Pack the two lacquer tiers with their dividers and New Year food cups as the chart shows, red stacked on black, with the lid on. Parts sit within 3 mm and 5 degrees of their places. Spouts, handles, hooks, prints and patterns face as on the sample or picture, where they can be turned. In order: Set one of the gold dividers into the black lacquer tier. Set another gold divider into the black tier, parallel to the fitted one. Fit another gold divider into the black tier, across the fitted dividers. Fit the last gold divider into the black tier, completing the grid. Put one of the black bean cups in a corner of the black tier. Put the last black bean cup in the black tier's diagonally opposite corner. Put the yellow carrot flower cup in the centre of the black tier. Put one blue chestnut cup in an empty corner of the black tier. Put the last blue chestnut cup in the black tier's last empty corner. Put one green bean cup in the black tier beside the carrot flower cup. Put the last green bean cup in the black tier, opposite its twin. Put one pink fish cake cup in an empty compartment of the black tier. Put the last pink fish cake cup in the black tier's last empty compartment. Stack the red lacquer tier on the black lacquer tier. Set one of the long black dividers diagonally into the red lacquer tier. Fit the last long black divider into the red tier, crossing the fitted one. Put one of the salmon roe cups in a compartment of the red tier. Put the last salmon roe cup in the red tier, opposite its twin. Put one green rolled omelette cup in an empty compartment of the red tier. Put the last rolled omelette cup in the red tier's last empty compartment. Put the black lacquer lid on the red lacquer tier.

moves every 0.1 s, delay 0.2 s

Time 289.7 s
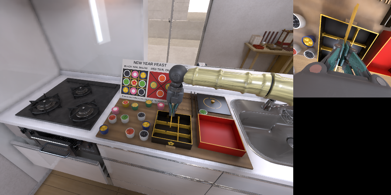C537 R534628384500600496598499479003e639560327

R494515493499500500500
R498508498
hold
hold
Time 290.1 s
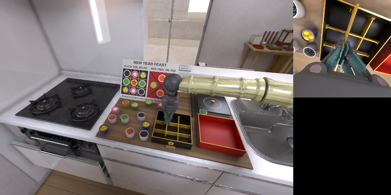C537 R528635378500600494598499479003e637563329

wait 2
R499502501499500500500
R499504501
R500506501498500501500
R500507501498500501500
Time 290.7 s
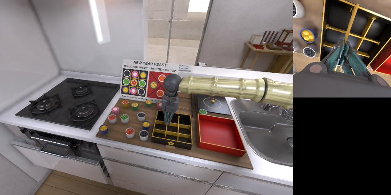C537 R528636378499600494598499479003e637563329

R501507502
R500506503502500499500
R500505501505500499500
R500505499506500499500
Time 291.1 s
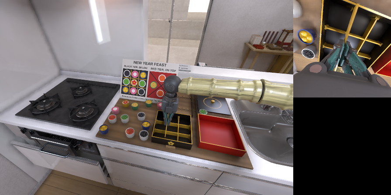C537 R528639379499600492598500479003e636565330

R500508499505500499500
R500510499503500499500e501506500
R499510500
R499509500501500500500
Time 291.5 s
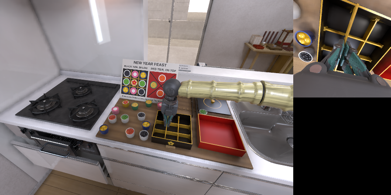C537 R528642379500600500598500479003e637566329

R500510500
R500512500
R500512500
R500509500
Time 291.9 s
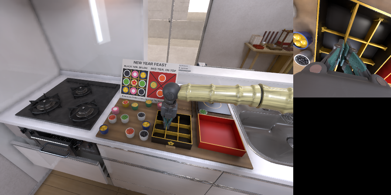C537 R528646379501600501598500479003e637568330

R500507500
R500505500
R500503500
hold
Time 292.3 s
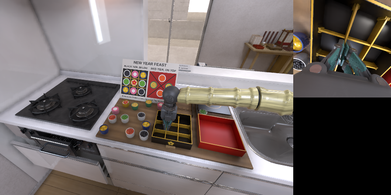C537 R528650378500600501598500479003e637570330

hold
R499500500500500500510
R499500500500500500508
hold
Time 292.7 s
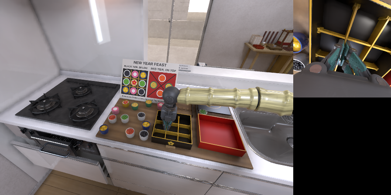C537 R529651378500600500598500479004e637570330

hold
hold
hold
R500500500
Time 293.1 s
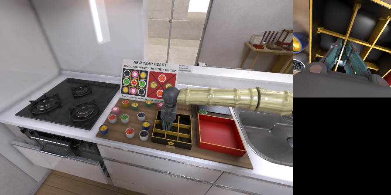C537 R528651378500600500598500479014e637570330

hold
R500496500
R499490501
R499483500
R499477500e502492498
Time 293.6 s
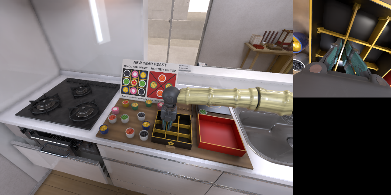C537 R528650378500600500598500479014e637570330

R497472499500499500500
R493471498500498500540
R479475494500496500540
R462481490500494500540
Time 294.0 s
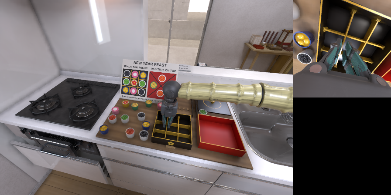C537 R527639378500600501598500480014e636564329

R451489487500494499500e465493524
R449496486500494499500e462499525
R453504486499494500500
R460508488500494501500
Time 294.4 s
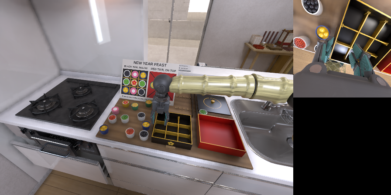C537 R514632374501600501599500487059e627560336

R472511492500496501500
R486511496500497500500
R495508499
hold
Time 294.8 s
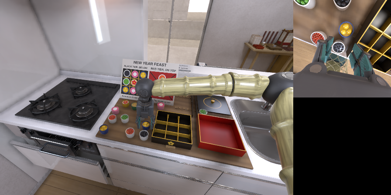C537 R496636369501600500600499495059e612561345

hold
R501506500
R501512500
R501516500e501513501
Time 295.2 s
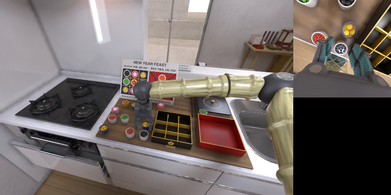C537 R495637369501600501600499496059e612562345

R500518500
R500517500
R500513500
R500507500
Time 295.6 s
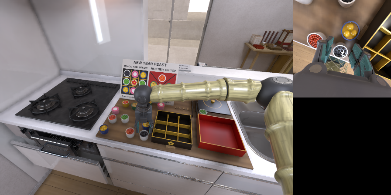C537 R495645369501600500600499496059e612567345

hold
hold
R499499500500500500490
hold
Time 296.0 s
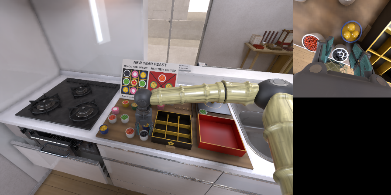C537 R496647369501600500600499496059e612568346

R500500500
R500500500500500500497
hold
hold
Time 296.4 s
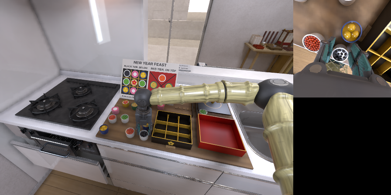C537 R495647369501600500600499496049e612568346

R500499500500500500496
R500495500500500500509
R500487500
R501476500500497500500
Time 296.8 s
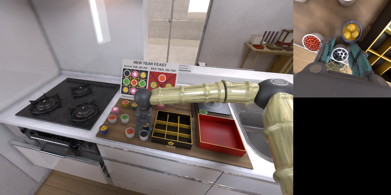C537 R496646369501600500600499496049e612568345

R505467499500493500500
R517462497500489500500e517484489
R529462494500486500500
R541471492500485500500
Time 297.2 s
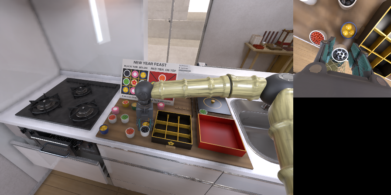C537 R498636369501600501600499504049e613562344

R549481491499485500500
R552491491499486499500e545501468
R553497491499486499500e545507466
R553503490499486499500
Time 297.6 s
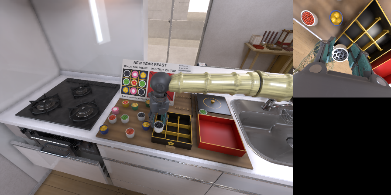C537 R519624365500600501596500528049e634557330

R552505490500486500500
R545510491500487500500
R536514493500489499500
R521515497499493499500e513511486
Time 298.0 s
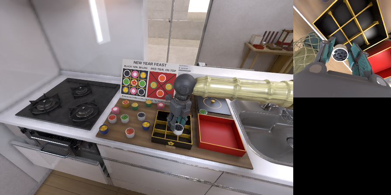C537 R541627361500600501588500548049e652561314

R508512499499496499500
R501507500
hold
hold
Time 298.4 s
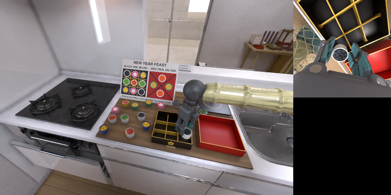C537 R547632360501600500584500554049e656564310

hold
R499504500
R499509500
R499514500
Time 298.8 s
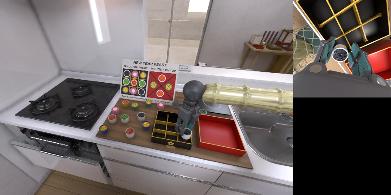C537 R547633360501600500584499554049e656564310

R500517501
R500519500
R499518500501500501500
R499516500e502511499
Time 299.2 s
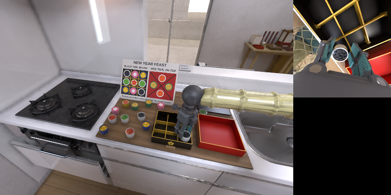C537 R547640361501600500584499554049e655567311

R500513499500500500500
R500509499
R499506500500500500510
R499503500500500500504
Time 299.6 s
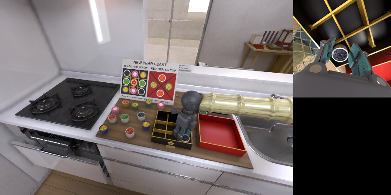C537 R547645360500600500584500554049e656570311

hold
hold
hold
hold
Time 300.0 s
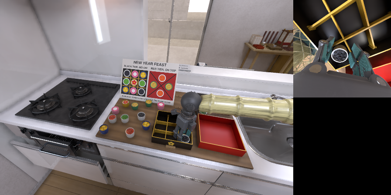C537 R547646361500600500584500554054e656570311

hold
R499495500
R499488500
R498479501
R495474503500500500505
R484473511e487490514
R471476520
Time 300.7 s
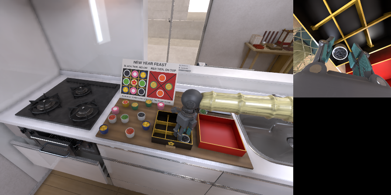C537 R546640361500600500584500554054e655566312

R461482526
R457489528
R456493529e458496536
R457497529e459500533
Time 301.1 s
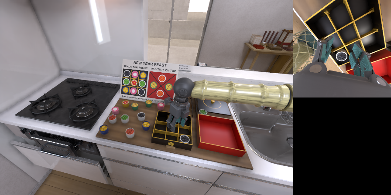C537 R533631370500600500584500554059e641562325

R457500529e458502531
R455502529e457501529
R456505529e458503526
R457507529e457504524
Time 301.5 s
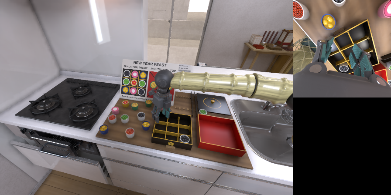C537 R514630382501600500584500554058e622562339

R463511525e462508520
R471514519
R483514512
R493512505
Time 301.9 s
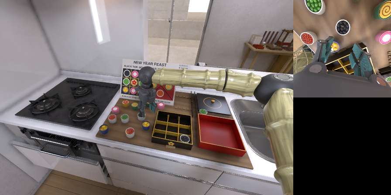C537 R496633394501600499584500554059e606565348

R499507501
hold
R500500500
hold
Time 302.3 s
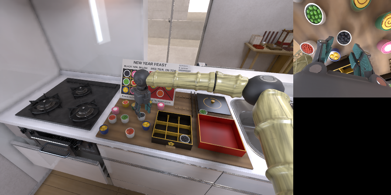C537 R493637396500600500584500554059e603567349

R500501500
R500506500
R500511500
R500515500
R500518500
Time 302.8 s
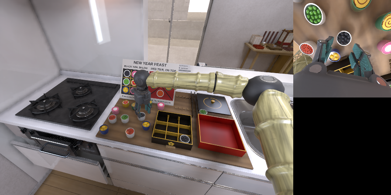C537 R493639396500600500584500554058e603568349

R500517500
R500513500
R500507499
hold
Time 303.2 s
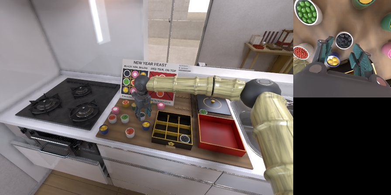C537 R493646396500600500584500554059e603571349

R499500500
R499500500500500500490
hold
hold
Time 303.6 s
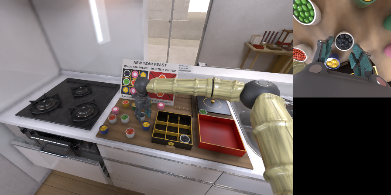C537 R493648396500600500584500554059e603571350

R500499500500500500497
hold
hold
R500500500500500500496
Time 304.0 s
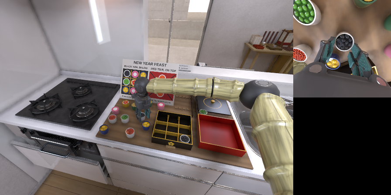C537 R493648396500600500584500554049e603571350

R500500500500500500509
hold
hold
hold
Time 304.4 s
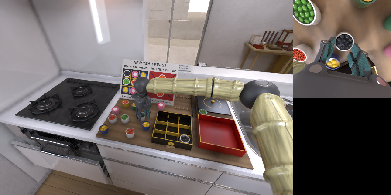C537 R493648396500600500584500554049e603571350

hold
R500495500
R500489500
R500479500e501492499
R503471500e503489498
R511464499e511483494
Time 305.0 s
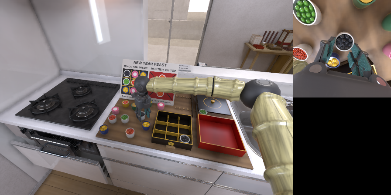C537 R493645396500600500584500554049e603570349

R521462497e519480490
R533470495e529485485
R542481494e536492481
R547493494
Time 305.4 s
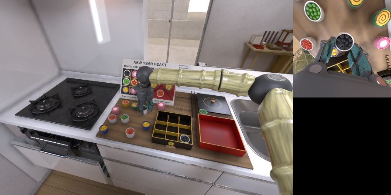C537 R500629396500600501584500554049e612562345

R547501494
R540507495
R531511496
R517512498
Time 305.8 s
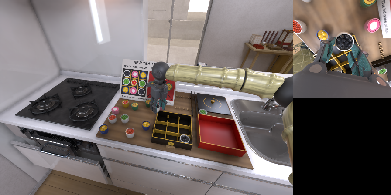C537 R520627393500600500584500554049e628562335

R506511499
R501507500
R500502500
hold
